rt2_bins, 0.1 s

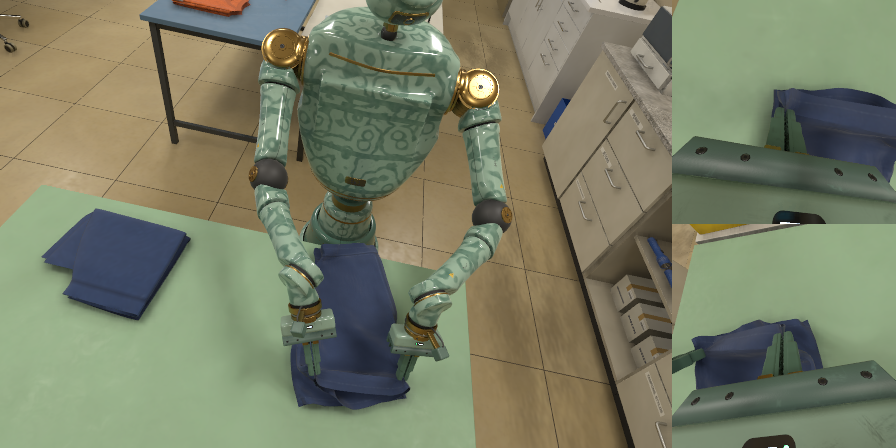R 672 -16 891, 55 31 -78, 32 -94 -15, 2. L 626 189 849, 43 -3 -90, 16 -98 11, 3. Base. Camera 1041 -38 1756, -68 1 -74, -14 98 14

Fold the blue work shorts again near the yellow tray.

0 130 126 123 128 126 131 253 128 128 127 128 128 128 255 128 128 128
